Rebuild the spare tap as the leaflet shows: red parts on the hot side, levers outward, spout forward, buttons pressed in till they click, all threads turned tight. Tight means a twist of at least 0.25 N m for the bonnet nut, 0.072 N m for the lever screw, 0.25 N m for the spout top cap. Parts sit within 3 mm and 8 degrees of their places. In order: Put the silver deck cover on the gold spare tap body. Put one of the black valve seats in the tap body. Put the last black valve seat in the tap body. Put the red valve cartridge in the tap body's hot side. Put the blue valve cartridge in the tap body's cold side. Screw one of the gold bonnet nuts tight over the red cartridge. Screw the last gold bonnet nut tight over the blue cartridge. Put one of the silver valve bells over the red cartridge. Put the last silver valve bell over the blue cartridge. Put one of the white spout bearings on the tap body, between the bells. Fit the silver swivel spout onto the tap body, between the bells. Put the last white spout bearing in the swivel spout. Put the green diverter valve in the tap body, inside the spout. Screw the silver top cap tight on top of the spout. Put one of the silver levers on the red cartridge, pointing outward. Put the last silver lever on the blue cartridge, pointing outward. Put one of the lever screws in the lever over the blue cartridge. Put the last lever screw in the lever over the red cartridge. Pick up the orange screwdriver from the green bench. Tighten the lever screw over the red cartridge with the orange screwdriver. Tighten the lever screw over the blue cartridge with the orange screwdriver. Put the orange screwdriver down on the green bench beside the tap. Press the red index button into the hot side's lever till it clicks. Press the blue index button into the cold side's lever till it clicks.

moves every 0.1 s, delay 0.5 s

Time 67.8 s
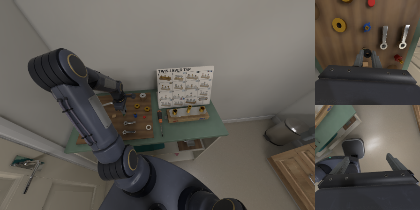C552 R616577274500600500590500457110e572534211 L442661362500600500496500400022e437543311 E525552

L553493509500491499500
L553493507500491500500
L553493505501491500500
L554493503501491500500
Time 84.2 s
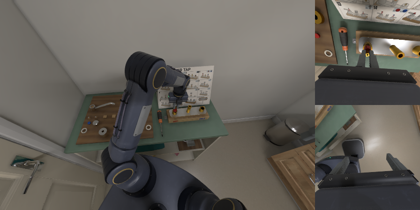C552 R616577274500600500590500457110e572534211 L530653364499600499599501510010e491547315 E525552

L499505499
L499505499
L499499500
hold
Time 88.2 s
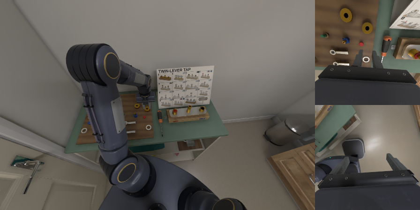C552 R616577274500600500590500457110e572534211 L478652364501600500600499507026e460539311 E525552

L499509499
L500503499
hold
hold
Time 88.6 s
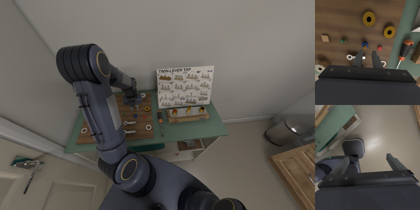C552 R616577274500600500590500457110e573534211 L461657364500600500600500506026e454540313 E525552

hold
hold
hold
L501500499
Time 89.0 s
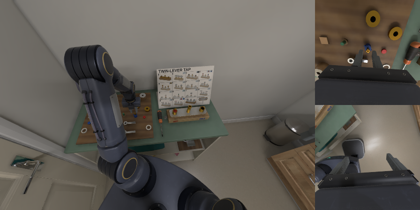C552 R616577274500600500590500457110e572534211 L458664364500600500600500506026e455542317 E525552

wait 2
L499499499
hold
L499500499500504500500
L500502499500511500500
L500503499500518500500
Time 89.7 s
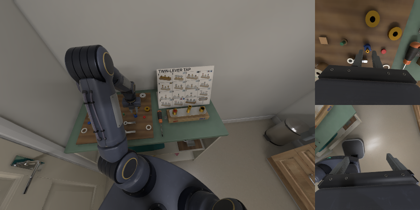C552 R616577274500600500590500457110e572534211 L458664364500600500600500506026e455542317 E525552

L500504499500523499500
L499505498500524499500
L499506498500522500500
L500508499500518500500
L500511499
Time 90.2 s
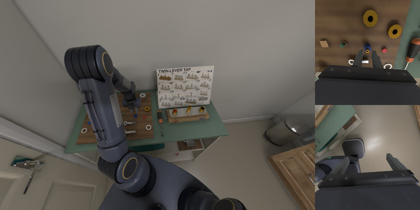C552 R616577274500600500590500457110e572534211 L458664364500600500600500495026e454543317 E525552

L500510499500502500474
hold
hold
hold
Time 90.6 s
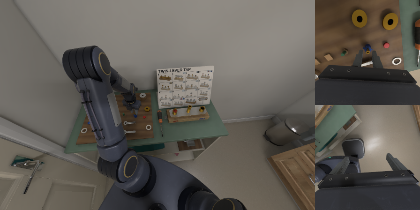C552 R616577274500600500590500457110e572534211 L458667364500600500592500462026e452544319 E525552

hold
hold
hold
hold
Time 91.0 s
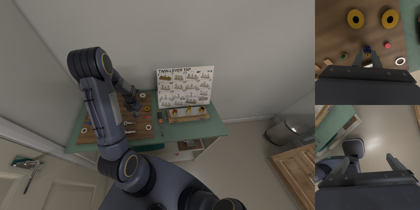C552 R616577274500600500590500457110e572534211 L458670364500600500591500458025e452546321 E525552

L501491500501501500500
L504482501501502500500
L516474506500505500500
L529471512499507500500
L541475517500509500500
L548482518500511500500
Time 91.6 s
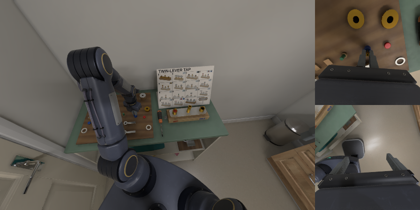C552 R616577274500600500590500457110e572534211 L458670364500600500591500458009e452546321 E525552

L552485516500512500500
L554487511500512500500
L554487507500513500500
L555487504500514500500
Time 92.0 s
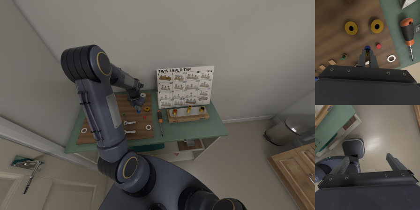C552 R616577274500600500590500457110e572534211 L467659368500600500587500451009e453543317 E525552

L554487501501514500500
L555487499501514499500
L556487497500514499500
L556487496500514500500
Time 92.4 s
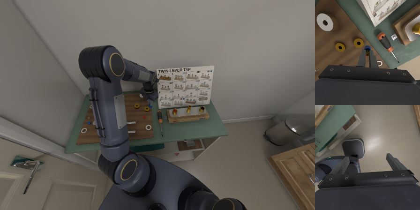C552 R616577274500600500590500457110e572534211 L490653374500600500577500436009e461544320 E525552

L555488495500515500500
L554488495500515500500
L554487495500514499500
L554487495500513499500
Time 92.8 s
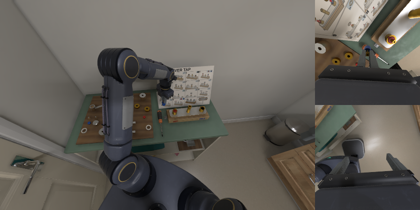C552 R616577274500600500590500457110e572534211 L510648374500600500564501423009e471546322 E525552

L555488495500513500500
L555490495501512500500
L554494495501511499500
L551501496500511499500
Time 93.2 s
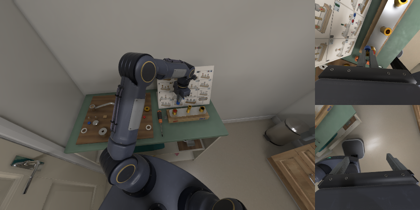C552 R616577274500600500590500457110e572534211 L537643372499600500543500410009e484550324 E525552

L543514496500509500500
L531524498500507500500
L517526499501505499500
L505522500501503499500
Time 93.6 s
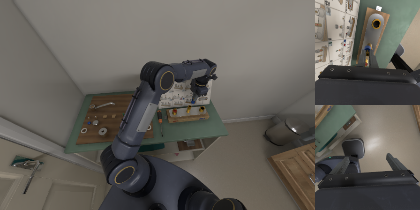C552 R616577274500600500590500457110e572534211 L562638370499600500525500403009e498559325 E525552

L499513500
L498505499
L499501499
hold
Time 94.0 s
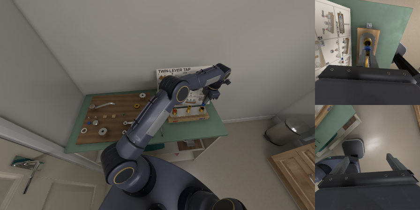C552 R616577274500600500590500457110e571534211 L579645369499600500512500401009e514573326 E525552

hold
hold
hold
hold
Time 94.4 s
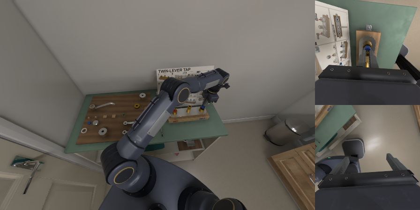C552 R616577274500600500590500457110e572534211 L579650369499600500511501401009e515576326 E525552

L497498500
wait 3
L499500499
L499501499
L499502499499500499500
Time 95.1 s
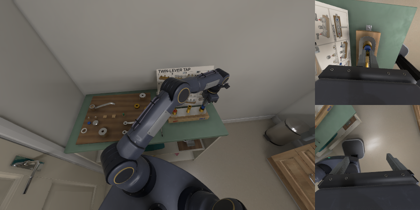C552 R616577274500600500590500457110e572534211 L579650369499600500511500401009e515576326 E525552

L499503499
L499504499
L499505499
L498505500
L498505500
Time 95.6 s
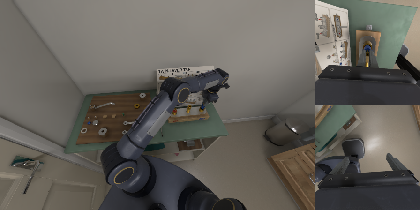C552 R616577274500600500590500457110e572534211 L579651369499600500511500401009e515576327 E525552

L498505500
L499504499
L499504499
L499505500
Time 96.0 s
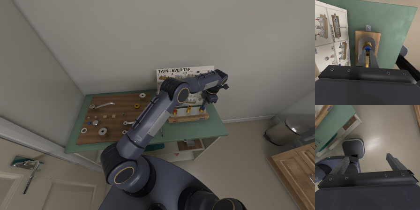C552 R616577274500600500590500457110e572534211 L579653369500600500511500401009e515577327 E525552

L499505500
L498505499
L498503499
hold
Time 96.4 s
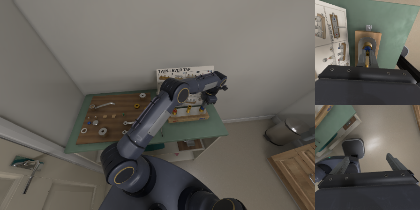C552 R616577274500600500590500457110e572534211 L579655369500600499511499401009e515578327 E525552

hold
L499501500500500500512
hold
hold
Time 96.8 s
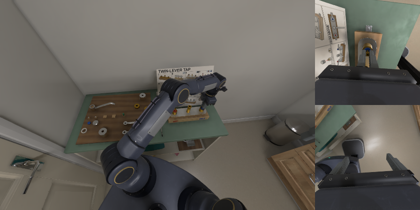C552 R616577274500600500590500457110e572534211 L579658369500600500511500401009e515578328 E525552

hold
L498497499
L498490499
L497482499500499500500
L489477501500496500500
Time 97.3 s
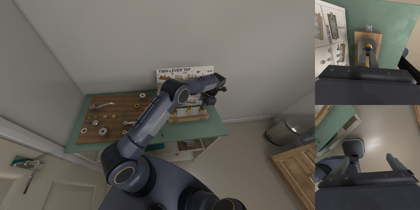C552 R616577274500600500590500457110e572534211 L579658369500600500511500401012e516579328 E525552

L477477503500493500537
L461482505500489500500
L449489507500486500500
L444496507500485500500
